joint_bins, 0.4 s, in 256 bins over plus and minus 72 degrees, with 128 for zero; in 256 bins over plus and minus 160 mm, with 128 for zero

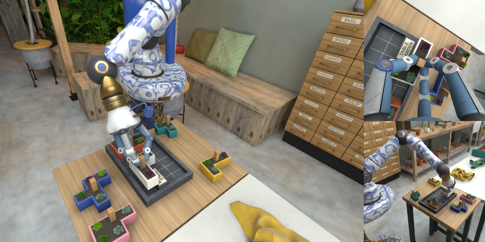R joints -13 54 -56 100 94 61 -14, 629 -149 114, 53 21 -82, 34 -94 -3, 6, tips 0 -21 145, 5 3 146, -5 3 146. Torso joints 540. Base. Camera 1034 -193 522, -76 31 -57, 34 94 5

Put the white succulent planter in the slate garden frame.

127 130 129 128 129 125 127 33 128 128 128 128 128 128 128 128 128 128 128 128 128
